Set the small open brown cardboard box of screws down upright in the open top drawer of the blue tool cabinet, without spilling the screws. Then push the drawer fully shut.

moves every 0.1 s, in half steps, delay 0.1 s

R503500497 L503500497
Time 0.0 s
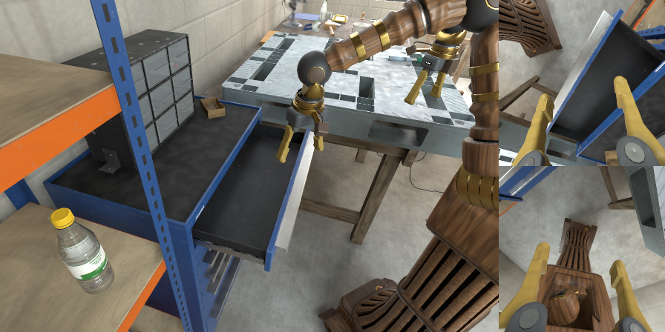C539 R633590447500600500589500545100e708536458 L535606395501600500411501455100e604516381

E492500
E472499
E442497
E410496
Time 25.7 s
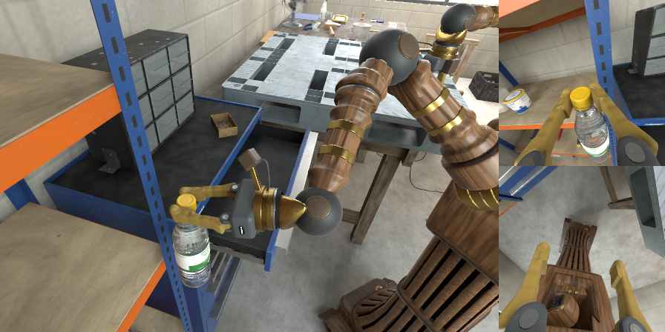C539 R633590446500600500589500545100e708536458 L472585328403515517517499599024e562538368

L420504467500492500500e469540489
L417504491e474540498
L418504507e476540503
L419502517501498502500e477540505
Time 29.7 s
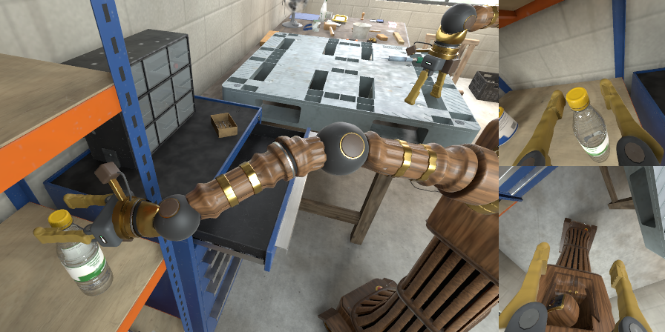C539 R633590447500600500589500545100e708536458 L419595330402516511512500599060e544569346

hold
hold
L503500497
hold
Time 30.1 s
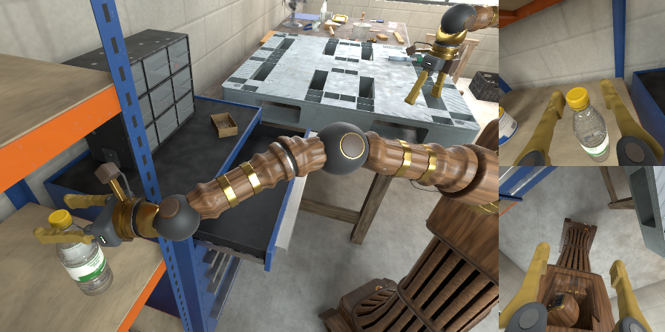C539 R633590447500600500589500545100e708536458 L419595330402516511512500599060e544569346

hold
L506498498
hold
hold
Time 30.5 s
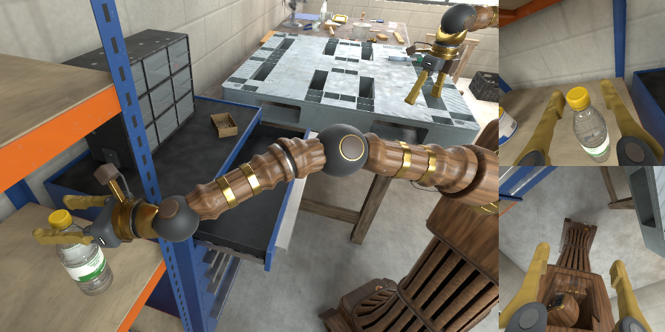C539 R633590446500600500589500545100e708536458 L419595330402516511511500599060e544570346

hold
L516498499
L528498497
L546498494
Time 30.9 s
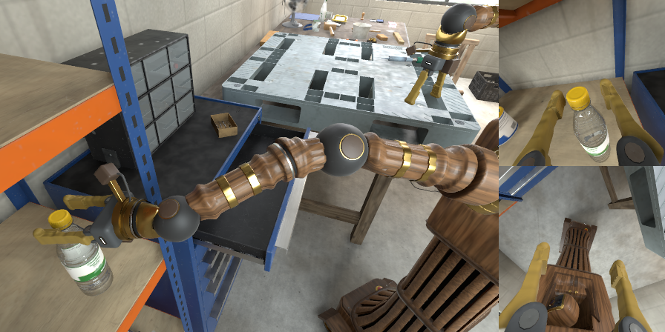C539 R633590446500600500589500545100e708536458 L420595330402516511512500599060e544569346

L562498491e514456550
L577498484
L589494478
L598494471
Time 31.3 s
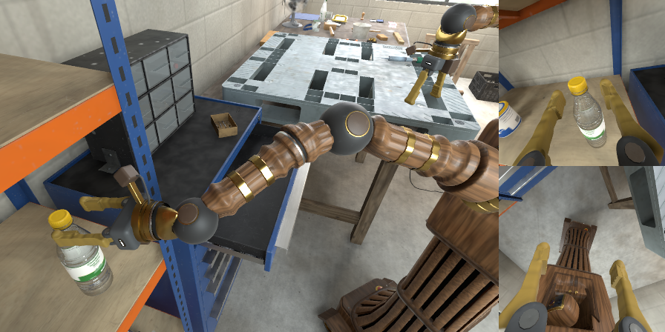C539 R633590447500600500589500545100e708536458 L428595329402516511512500599060e546561353

L603492469
L605494473502502499500
L605494481
L605496506499508498500e535458550
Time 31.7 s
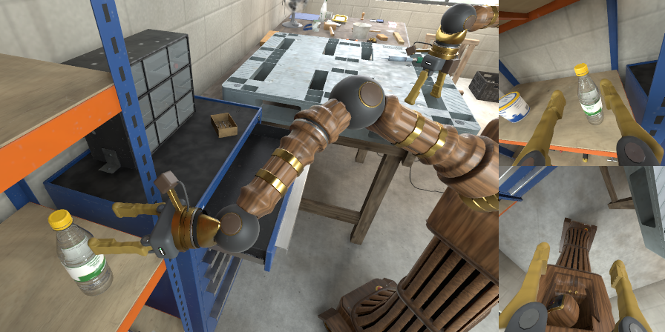C539 R633590447500600500589500545100e708536458 L445594325402516511512500599060e551552359

L603500534498512494496e540460559
L595504575498518492500e546462571
L587508607496524489491e551468582
L581510628496528489500e556472589
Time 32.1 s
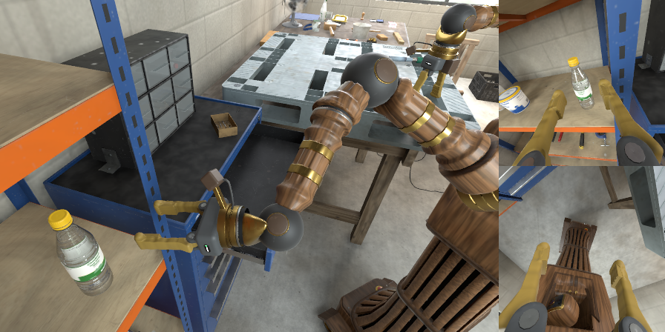C539 R633590446500600500589500545100e708536458 L462594329403518516517500599056e557545366

L577512635496528487495e561476592
L577512637494530487500e565480591
L576512639494530487495e568486589
L575514642492530488500e572492588
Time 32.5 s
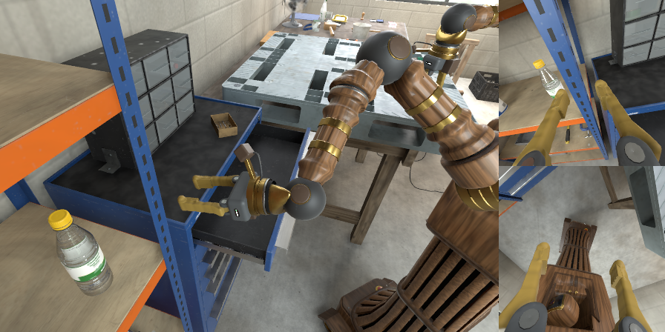C539 R633590446500600500589500545100e708536458 L475596351408525530531501595045e566539378

L569516644492530488496e574496586
L563518646492530488500
L556520648492530488500
L547522649493530490500
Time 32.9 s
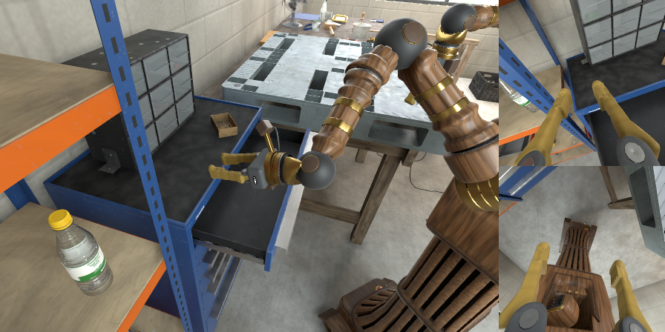C539 R633590447500600500589500545100e708536458 L486598375416532543546503589036e578536390

L539524649491528490500
L529524650491528490500
L521526651491528490500e542532552
L513528651491528490500e527536544
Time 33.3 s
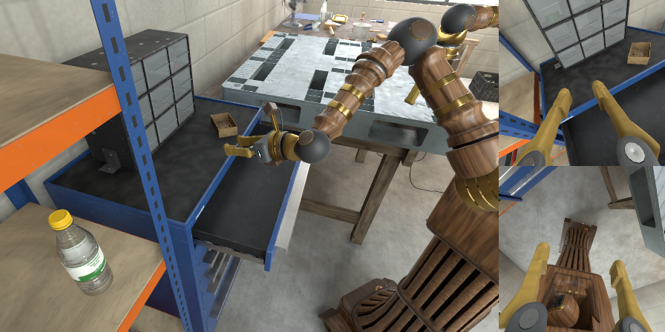C539 R633590447500600500589500545100e708536458 L493602400426539554560504580036e588538400

L506528651491528492500e515542539
L500530651489526493500e501550537
L496532650490526495500e489554533
L493532649490526495500e478560530
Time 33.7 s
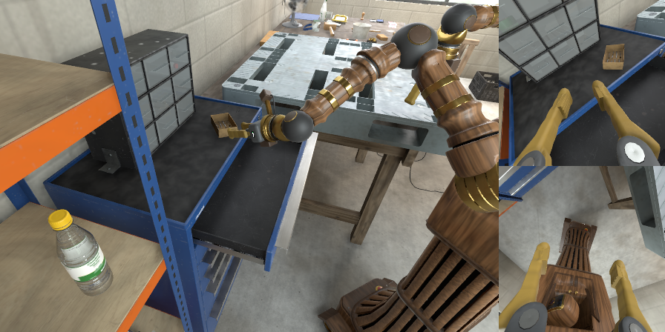C539 R633590446500600500589500545100e708536458 L494607426437546563572505569036e592542405

L492530647490526495500
L492530645490524495500
L493530643490524495500
L495528630491522497500
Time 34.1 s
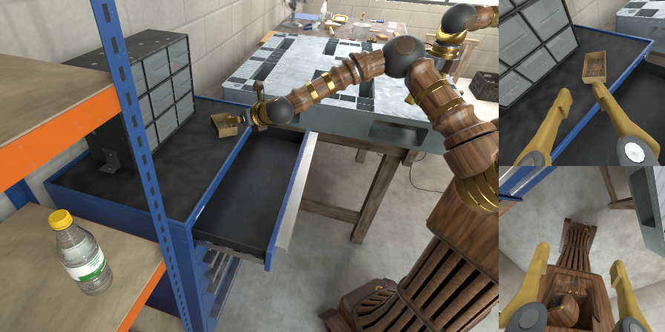C539 R633590446500600500589500545100e708536458 L492613452449552568582506557036e590549409

L497524608493520498500
L499516576496514499500
L501510548496510499500
L501504523
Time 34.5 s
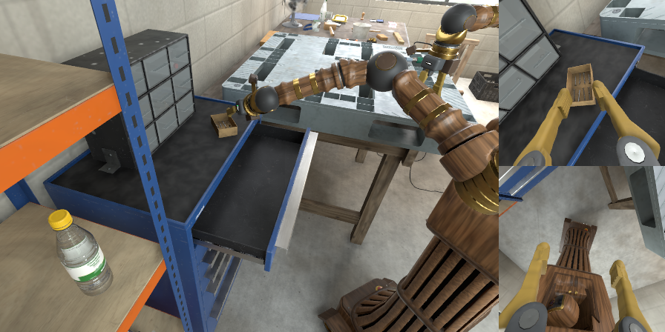C539 R633590447500600500589500545100e708536458 L491618473458557571588507547036e584558411

hold
hold
hold
hold
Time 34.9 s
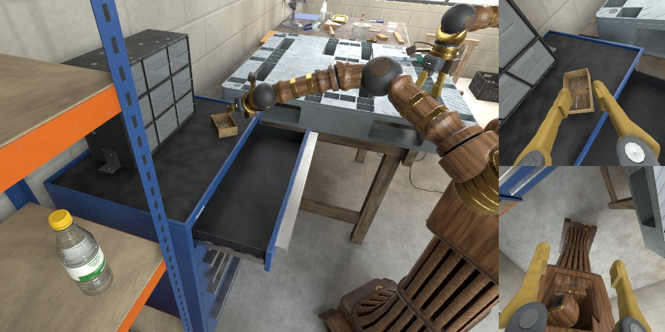C539 R633590447500600500589500545100e708536458 L491618476459558571589508545036e583560411

hold
hold
L502498493
hold
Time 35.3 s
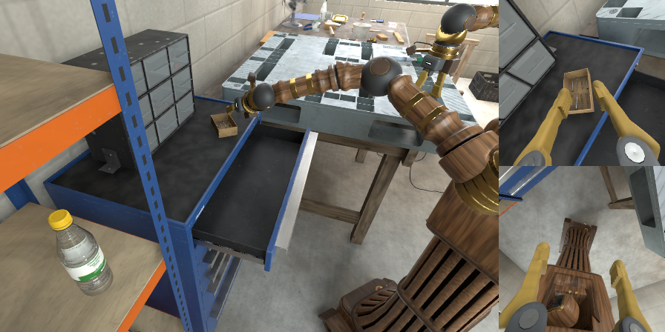C539 R633590447500600500589500545100e708536458 L491618476459557571589508545036e583560411

hold
hold
hold
L504508499
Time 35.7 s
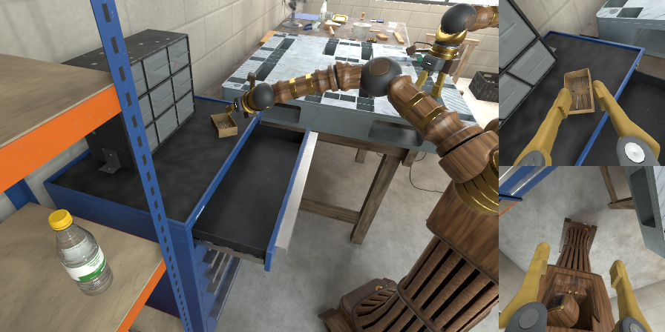C539 R633590447500600500589500545100e708536458 L490618476459557571589508545036e583560411

L504518507
L502536518
L500548527
L500554527
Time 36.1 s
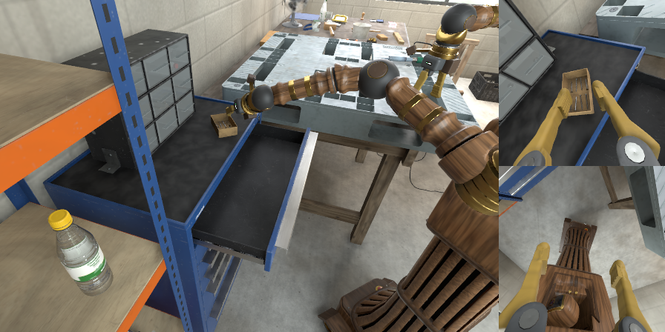C539 R633590446500600500589500545100e708536458 L490621478460558571589508545036e582563411

L501550523
L502544514
L504540507
L504536501
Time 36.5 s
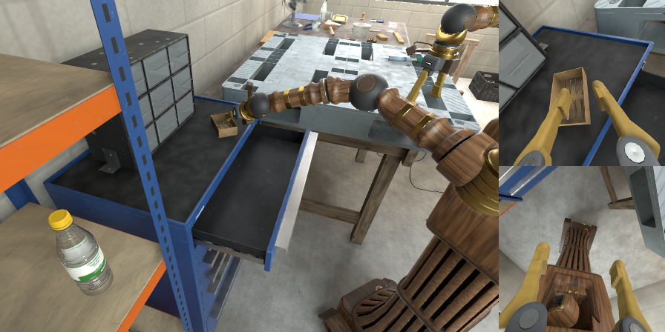C539 R633590447500600500589500545100e708536458 L489630484460558571589508544036e578572411

L506530498
L507518496
L508508491
hold
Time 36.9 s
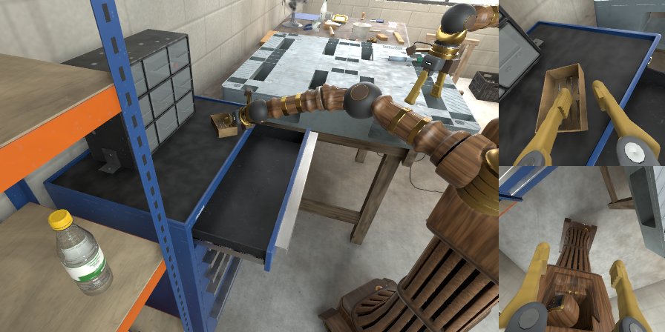C539 R633590447500600500589500545100e708536458 L488636485460558571589508545036e577577411

L508496487502498499464
hold
L509496489
L509498489500500500500
